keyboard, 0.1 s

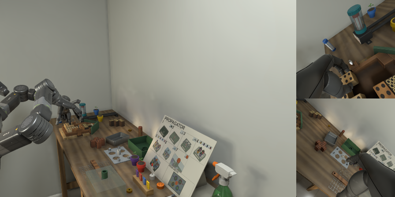R -429 449 1291, 0 100 0, 83 0 56, 96, tips 15 -12 123, 21 106 124, 4 106 125, -13 107 122, -28 104 102. L -601 654 1821, 12 99 3, 45 -3 -89, 25, tips 15 -26 124, 25 -66 125, 6 -66 125, -10 -43 56, -22 -42 51. Base. Camera 713, 0 25 97, 100 1 0

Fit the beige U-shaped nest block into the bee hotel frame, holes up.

L> f1 s1 x15
